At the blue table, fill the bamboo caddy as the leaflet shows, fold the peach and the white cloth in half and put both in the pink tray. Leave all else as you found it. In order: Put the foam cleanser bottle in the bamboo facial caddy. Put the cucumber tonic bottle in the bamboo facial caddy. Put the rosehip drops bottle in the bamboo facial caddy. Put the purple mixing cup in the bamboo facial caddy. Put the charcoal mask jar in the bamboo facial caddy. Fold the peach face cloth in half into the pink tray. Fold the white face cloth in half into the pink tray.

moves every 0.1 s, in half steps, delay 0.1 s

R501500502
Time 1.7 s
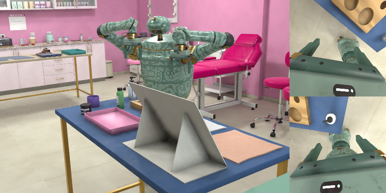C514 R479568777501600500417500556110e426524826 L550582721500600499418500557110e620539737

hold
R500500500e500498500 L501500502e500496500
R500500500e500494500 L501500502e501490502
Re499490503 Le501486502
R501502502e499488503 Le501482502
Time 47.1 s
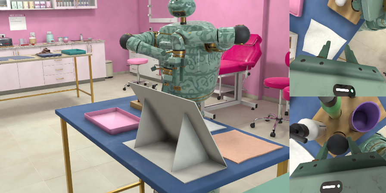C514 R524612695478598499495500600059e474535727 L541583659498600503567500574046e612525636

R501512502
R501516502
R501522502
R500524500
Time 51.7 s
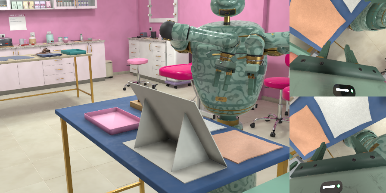C514 R589585618479598494471500596079e531518640 L615583586497600502547499588046e689525582

B503509504
hold
hold
hold
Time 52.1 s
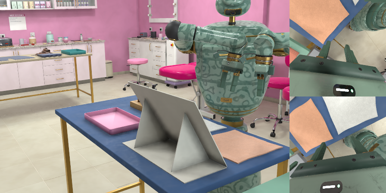C514 R594585613479598493469500595079e536518634 L620583582497600502545499589046e694525579

hold
hold
hold
R496508495499508498500 L495510489500504500500
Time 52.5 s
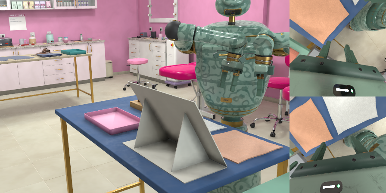C514 R594585613480598493469500595079e536518634 L620583582497600502545499589046e694525579

R492518486500520496494 L490524474500510500500
R483534472501536493500 L484544450499518498500
R478548461502550490494 L476562432499526498503
R475558454501560488500 L470574417497530499500
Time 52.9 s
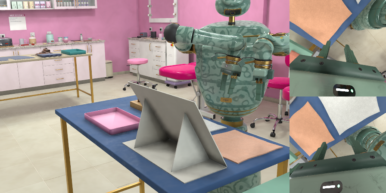C514 R592589610482598496483500599073e534522634 L618588576498600502552499585046e692529578

R473562449499564487495 L468580409497532499500
R470564448494566487500 L469582406496534500500
R470564448494566487494 L470582408496534500500
R471562445492566488500 L470578413496532500500
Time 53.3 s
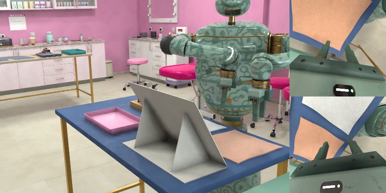C514 R587602600491600503530500595062e529535634 L611605557499600502570499571049e681541574

R473562444491564489496 L472568423496528500500
R475558448490562491500e491564510 L481550443496522500500
R474552452490556493500 L487530462496514502500
R482538464491542495500 L494514481
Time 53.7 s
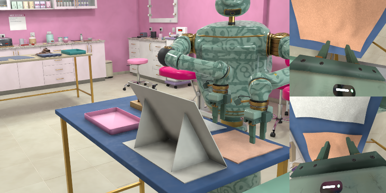C514 R580616588500600501571499570052e527549635 L605620541501600502584498555049e668552574

R489522476492526497500
R496508491495512498500
R499502498497504499500
hold
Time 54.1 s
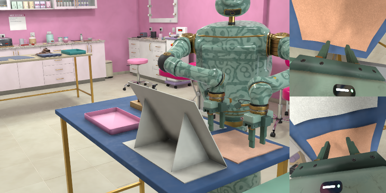C514 R577622582503600497585500553052e527555637 L604622539500600501585500553049e666553574

hold
hold
hold
R503510503500502500500 L496510502498504501500
R507530510501508502500 L490530502498510501500
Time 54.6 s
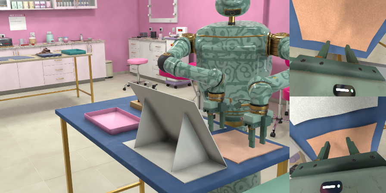C514 R578622582503600496585500553052e527555637 L604622539500600500585500553049e667553574

R508540512501510502500 L490542502500510500500
R505538506 L494540501
R501528502 L498528501
R501516502 L501514502
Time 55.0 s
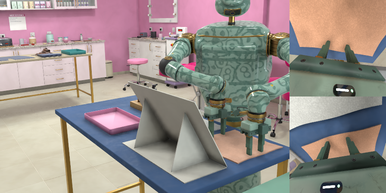C514 R579630584502600497588500548052e528560637 L603630539500600500588500548049e664558575

R500510500500500500497
R500508500500500500500 L501508502
R498506501
L500506500
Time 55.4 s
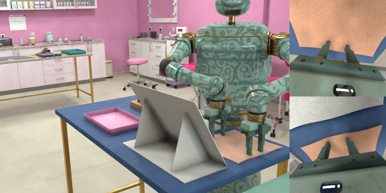C514 R579631584502600496588500548049e529560637 L603630539500600499588501548049e664558575

R498506501500500500494 L500506500500500500494
R498504501
R497504499501500502494 L501504502499500498494
hold
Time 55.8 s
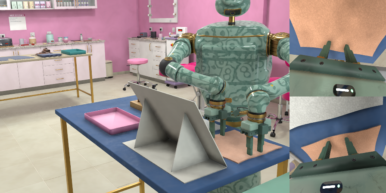C514 R579631584502600496588500548039e528561637 L603630539499600499588501548038e664558575

R497504499500500500494 L501506502500500500494
hold
R497504499498500501494 L501504502502500499494
hold
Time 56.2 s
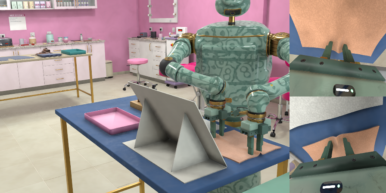C514 R579631584502600496588500548029e528560637 L603630539500600499588501548028e664558575

R497504499500500500494 L501506502500500500494
hold
R498504501501500502494 L503506501502500499494
hold
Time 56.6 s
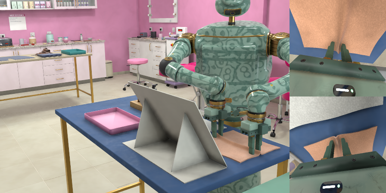C514 R579631584502600496588500548018e528561637 L603630539500600499588501548017e664558575

R498506501500500500494 L501504502500500500494
hold
R497504499500500500496 L500506500500500500496
hold
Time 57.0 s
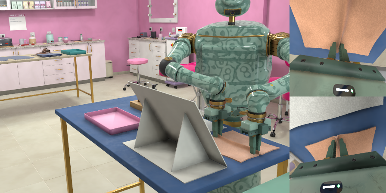C514 R579631584502600496588500548009e528560637 L603630539499600499588501548008e664558575

R497504499500500500497 L500506500500500500497
hold
R498506501500500500497 L500504500
hold
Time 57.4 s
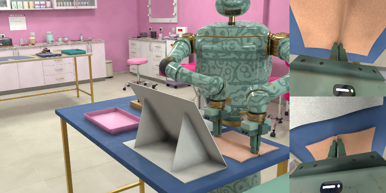C514 R579631584502600496588500548004e528560637 L603630539499600499588501548005e664558575

hold
hold
R497490499501502502500 L500494500502502499490
R497474499501504502500 L500480500502504499500
R500448500501504502500 L500452500
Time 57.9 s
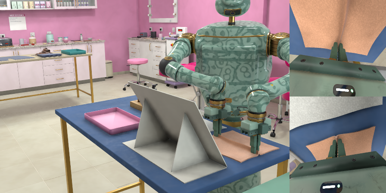C514 R579629584502600496588500547004e528560637 L603629539500600500588500547004e664558575

R501424502 L501426502
R501408502 L501410502
R501406502500500500500 L498406501
R492408501499498503500 L493406503501496502500
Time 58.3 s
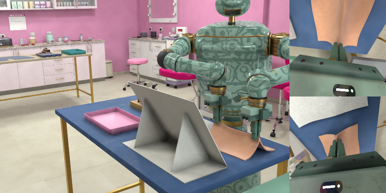C514 R579613584501600496589501546004e526551636 L602613539499600499589501546004e666551574

R477412503496492506500 L487412510498492505500
R450422505491484515500 L474424520492484512500
R424434507487476521500 L459434531487474519500
R400444507482468528500 L446444541481466526500e522468501
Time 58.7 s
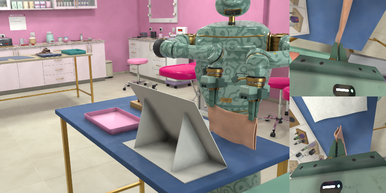C514 R571595584494599490584510553004e521537637 L598595542493600495584509554004e669542573

R389448506478462529500 L439448549476462530500
R384450506474462529500e428460565 L434452553472460530500
R388452504473462527500 L431452552471460528500
R396454503472464526500 L433454552471462524500
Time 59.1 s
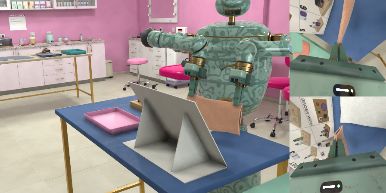C514 R548584585480593469562536569004e507526649 L585584552477593472561536570004e671535573

R408458499472468521500 L440458547471466519500
R435470501480476513500 L456470535478474514500
R459482501486484508500 L473480523486484508500
R481490497 L489492509494492505500
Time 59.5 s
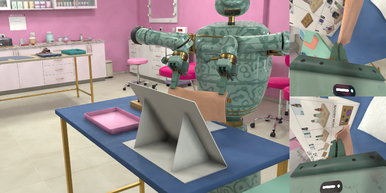C514 R530576585477583449541555572004e494523665 L574577561474583451540555573004e661528574

L497496503
hold
hold
L500500500
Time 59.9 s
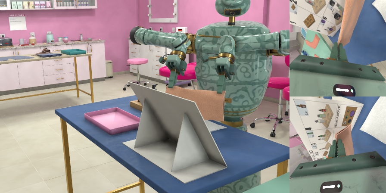C514 R529576585477582447539557572004e493524668 L573576562474582449537557573004e658526575

hold
hold
B500500498
B500496489
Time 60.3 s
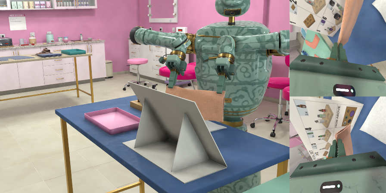C514 R529576585477582448539557572004e493524668 L573576562474582449537557573004e658527574

B499490476
B498485462
B497480449
B496476438
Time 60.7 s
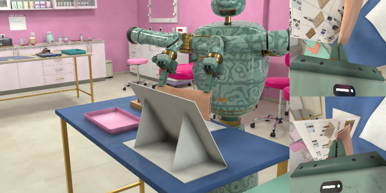C514 R515576596472582450545557568004e488524678 L557576569470582452544557570004e647527574

B495474432
R500498504498500501500 B494472427
B494471426
B495473429
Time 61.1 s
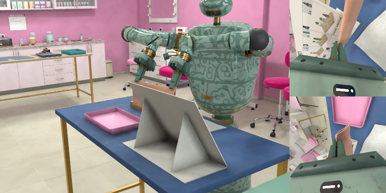C514 R488576628463582456558558558004e478524713 L524576593461582459557557560004e614527579

B496475434
B497478443
B497482454
B498487468
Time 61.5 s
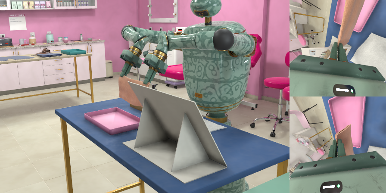C514 R469576660455582463568558546004e476524748 L498576619454582467567557548004e582527590

B499493482
hold
hold
hold
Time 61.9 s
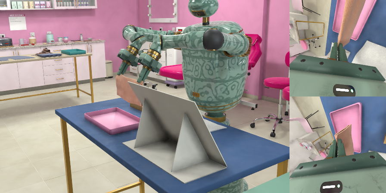C514 R466576669453582466570558543004e477524759 L493576627452582469569557545004e573527595

hold
hold
hold
hold
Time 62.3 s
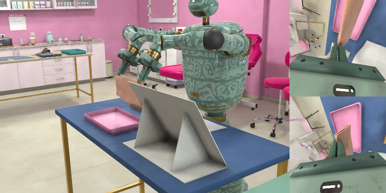C514 R466576669453582466570558543004e477524759 L493576627452582469569557545004e573527595

hold
hold
hold
hold
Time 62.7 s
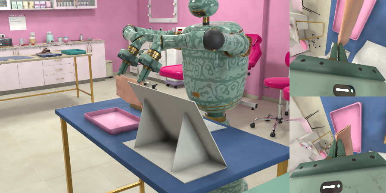C514 R466576669453582466570558543004e477524759 L493576627452582469569557545004e573527594

hold
hold
hold
R489506496 L489504496
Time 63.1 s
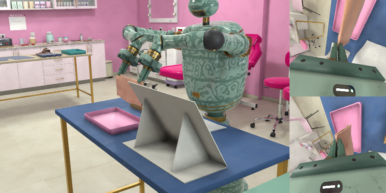C514 R466576669453582466570558543004e477524759 L493576626452582469569557545004e573527594

R471514489499502498500 L474510490498502501500
R447524480 L447522480
R426532472 L428532471
R411540467 L412538465
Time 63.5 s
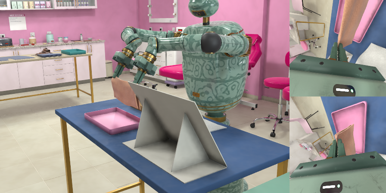C514 R458580665454582466571557542004e476526757 L485580623452582469569557544004e570530596

R406540465 L407540463
R408538466 L412540465
R418534469499498503500 L420534468
R439524477 L441524476
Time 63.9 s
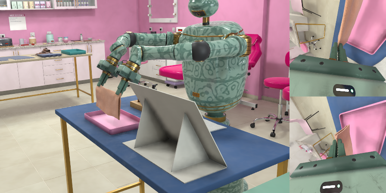C514 R438589658454582466571557542004e476534749 L465589616453583469569556545004e560539605

R463514486 L464514483
R484506494 L483504492
R496500500
L500498500498500501500
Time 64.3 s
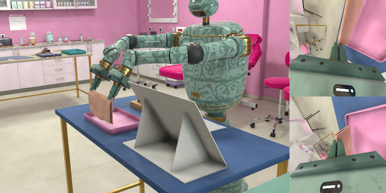C514 R431592655454582466570557543004e476538743 L458592613452582469569557545004e555543611

hold
hold
hold
hold
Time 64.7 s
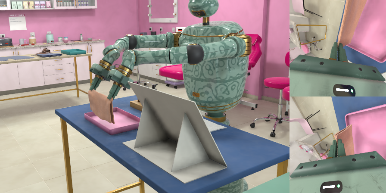C514 R431592655454582466570557543004e476538744 L458592613452582469569557544004e555543612

R499496503 L501496502
hold
L501498502
hold
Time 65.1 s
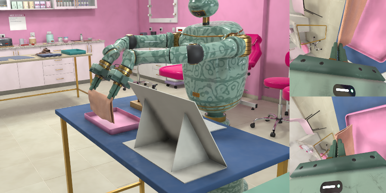C514 R431592655454582466570557543004e476538744 L458592613452582469569557544004e555543612

hold
hold
hold
hold
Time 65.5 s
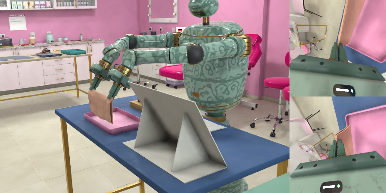C514 R431592655454582466570557543004e476538744 L458592613452582469569557544004e555543612

hold
hold
hold
hold
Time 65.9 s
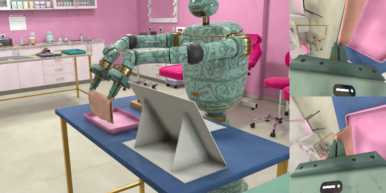C514 R431592655454582466570557543004e476538744 L458592613452582469569557544004e555543612

hold
hold
hold
R501510502 L503508501500498500500
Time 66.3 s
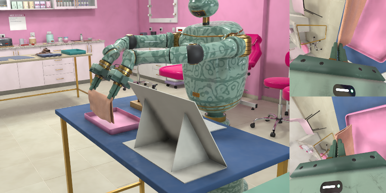C514 R431592655454582466570557543004e476538744 L458592613452582469569557544004e555543612

R501524502 L501522502
R502540504 L501540502
R504552505 L503552503
R513556510 L515556509
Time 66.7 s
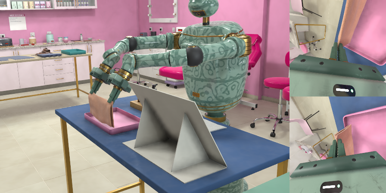C514 R431598655454582466570557543004e476540744 L458598613452582469568557545004e554545613

R525552517 L524552515e510518489
R535546524 L534546522
R538540527 L541542528
R541542528 L543542529
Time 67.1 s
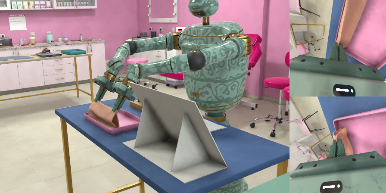C514 R436609659454582465570558543004e476546747 L463609617452582468568558545004e557550610

R543540527 L543542527
R543542529 L543542527
R543540527 L543542527
R541540528 L541538528
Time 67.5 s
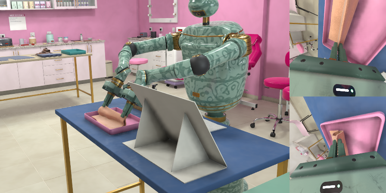C514 R445618665454582465570558543004e476550753 L472618623452582468568558545004e560554607

R537536525 L538538527
R529528520 L530528519
R518518512500500500516 L521518513500500500516
R506506504 L506504504
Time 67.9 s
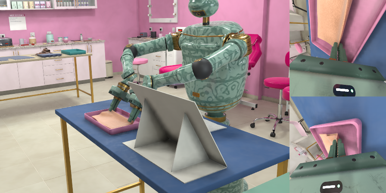C514 R452625670454582465570558543004e476554757 L480625628452582468568558545004e563559605

R497496499 L497496497
R497494497
hold
hold
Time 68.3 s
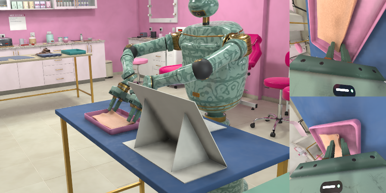C514 R452625670454582466570557543020e476554757 L479625627452582468568558545020e563559605

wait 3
R505488502 L506488504500502500500e498486496
R513478505502500499500 L515478509499502498500
R528464505 L529464507501502497500
R545456498503500497504 L545456498505500496504
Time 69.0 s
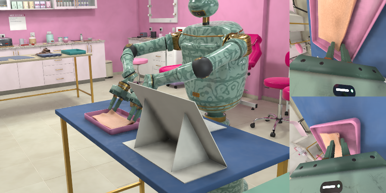C514 R453623670454582466570557543020e476553757 L481623628452582468569557544020e563557604

R565460473507500490500 L561462470507500490500
R579474445509502485509 L576474444509502485506
R592488426512504482500 L588488423513502479500
R602496419514504478505 L600496416514502478505
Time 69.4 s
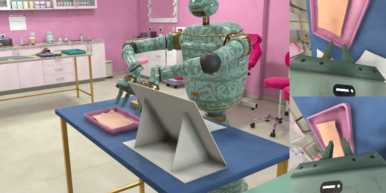C514 R466616665459586469574551545029e476548750 L493616623457586472573551546030e573551594

R614498427515502476500 L611500424515504476500
R623498441514502476506 L618498436515504476505
R627498452514502476500 L623500447515504474500
R632502463514502476505 L630504457515504474505
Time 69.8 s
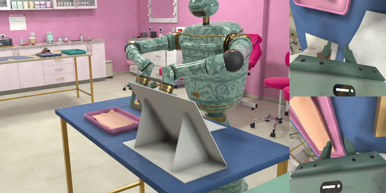C514 R490615649474594480582533547040e481547728 L515615606471594483581534548040e594547583

R634510477514502476500 L632512472515502474500
R632518492514502476504 L630518488515502474504
R624522504512502477500 L623522502514504476500
R612524511509502481500 L611524509513504479500
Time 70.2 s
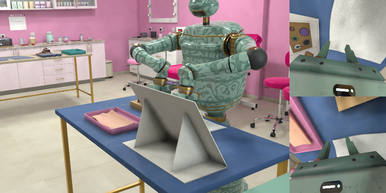C514 R519617644491599491587513548049e490550713 L543617600488599493586514548049e615545579

R584518511507502486500 L585518508508502483500
R553512507504502489500 L555512506504500489500
R524506505 L526506504504500494500
L510502502
